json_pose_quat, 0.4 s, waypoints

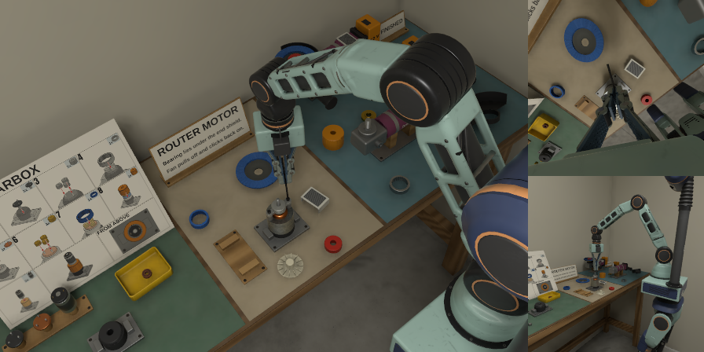R 506 88 146, 0 0 -100, -52 -86 0, 2. Base. Camera -111 485 1118, 53 -30 -80, -59 -80 -10
{"arm": {"position": [0.506, 0.088, 0.146], "rotation": [0.002, 0.964, -0.268, 0.000], "gripper": 0.002}, "base": [0.000, 0.000, 0.000]}

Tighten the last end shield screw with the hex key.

{"arm": {"rotation": [0.003, 0.964, -0.266, 0.000], "gripper": 0.047}}
